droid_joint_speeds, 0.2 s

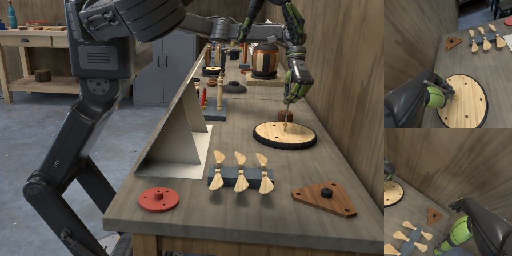R joints 98 54 -66 120 -104 98 -118, 448 -204 375, 0 0 -100, 100 0 0, 96, tips 15 -12 123, 21 106 124, 4 106 125, -13 107 122, -28 104 102. L joints 73 30 -72 65 96 -73 -29, 562 134 137, -25 5 -97, -46 88 16, 0, tips 16 -43 124, 24 -50 125, 6 -48 125, -10 -41 61, -22 -40 55. Torso joints 455. Base. Camera 373 -1008 464, -11 93 -36, 99 12 1

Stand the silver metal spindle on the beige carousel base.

[0.00, 0.00, 0.00, 0.00, 0.00, 0.00, 0.00, 0.00, 0.000, 0.000, 0.000, 0.000, 0.000, 0.000, 0.000, 0.000, 0.000, 0.000, 0.000, 0.000, 0.000, 0.000, 0.000, -0.05, -0.02, 0.00, -0.04, -0.02, 0.05, -0.04, 1.00, 0.000, 0.000, 0.000, 0.000, 0.000, 0.000, 0.000, 0.000, 0.000, 0.000, 0.000, 0.000, 0.000, 0.000, 0.000, 0.000, 0.000, 0.000, 0.00]
